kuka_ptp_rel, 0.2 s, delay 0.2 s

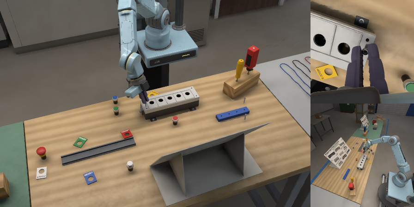R joints 47 42 25 88 -5 46 -76, 617 -251 111, 36 21 -91, 50 -87 0, 8. Torso joints 507. Base. Camera 1671 -550 1170, -67 22 -70, 33 95 -2

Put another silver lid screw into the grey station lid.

PTP_REL {A1 -0.46, A2 0.48, A3 -0.16, A4 -0.43, A5 -0.09, A6 -0.18, A7 0.31}
GRIP(0.0)
